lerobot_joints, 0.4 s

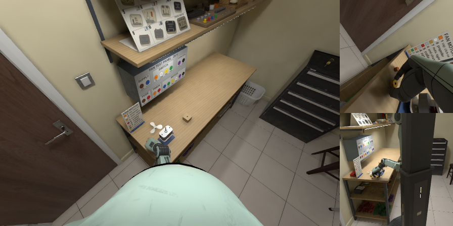R joints -14 -10 99 20 -52 -62, 488 152 24, 30 -16 -94, 47 88 0, 15, tips 20 32 149, 20 80 150, 8 52 90, -13 48 80. Torso joints 783. Base. Head 5 52. Camera 105 7 956, 61 5 -79, 9 -100 0
{"j1.pos": -13.5, "j2.pos": -10.0, "j3.pos": 99.0, "j4.pos": 20.1, "j5.pos": -52.0, "j6.pos": -62.4, "grip.pos": 13, "thumb_x.pos": 19.6, "thumb_y.pos": 32.0, "thumb_z.pos": 148.7, "index_x.pos": 20.4, "index_y.pos": 80.1, "index_z.pos": 149.7, "middle_x.pos": 8.2, "middle_y.pos": 52.5, "middle_z.pos": 90.0, "ring_x.pos": -13.3, "ring_y.pos": 48.2, "ring_z.pos": 80.1, "t1.pos": 783.2, "forward.pos": 0.0, "left.pos": 0.0, "turn_left.pos": 0.0, "pan.pos": 5.0, "tilt.pos": 52.0}

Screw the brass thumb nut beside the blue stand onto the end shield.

{"j1.pos": -13.5, "j2.pos": -10.1, "j3.pos": 98.7, "j4.pos": 20.3, "j5.pos": -51.7, "j6.pos": -62.6, "grip.pos": 11, "thumb_x.pos": 19.6, "thumb_y.pos": 36.0, "thumb_z.pos": 148.7, "index_x.pos": 20.4, "index_y.pos": 78.1, "index_z.pos": 149.7, "middle_x.pos": 8.2, "middle_y.pos": 52.4, "middle_z.pos": 90.1, "ring_x.pos": -13.3, "ring_y.pos": 48.2, "ring_z.pos": 80.3, "t1.pos": 783.2, "forward.pos": 0.0, "left.pos": 0.0, "turn_left.pos": 0.0, "pan.pos": 5.1, "tilt.pos": 52.0}
